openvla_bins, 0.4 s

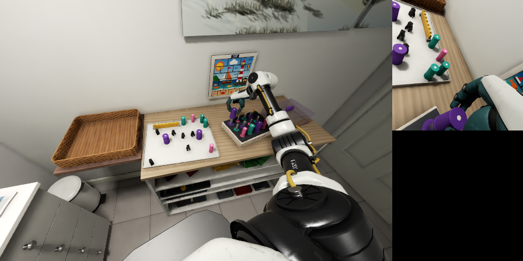R 215 -115 781, 0 68 73, -83 -41 38, 27, tips 15 26 124, 24 67 125, 6 68 125, -10 43 56, -22 42 51. Base. Head -29 46. Camera 640, 0 -69 -73

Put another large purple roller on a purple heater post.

128 140 140 128 128 128 32 128 128 128 128 128 128 128 128 128 128 128 128 128 128 128 128 128 128 128 128
